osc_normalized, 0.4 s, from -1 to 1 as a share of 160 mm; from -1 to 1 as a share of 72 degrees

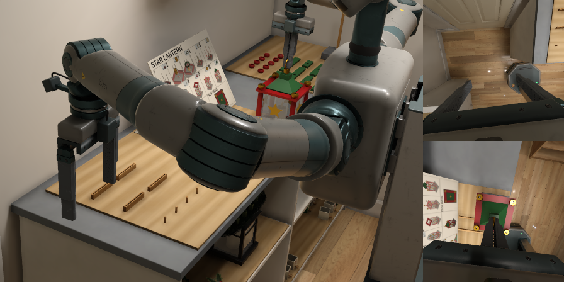R 387 -702 265, 0 0 -100, -100 8 0, 3. L 426 476 392, 0 0 -100, 0 -100 0, 128. Base. Camera -131 1378 1068, 31 -83 -47, -92 -38 8

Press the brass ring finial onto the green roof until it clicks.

[0.001, 0.003, -0.033, 0.000, 0.001, 0.001, 1.00, 0.001, 0.004, -0.001, 0.000, 0.000, 0.000, -1.00, 0.000, 0.000, 0.000]
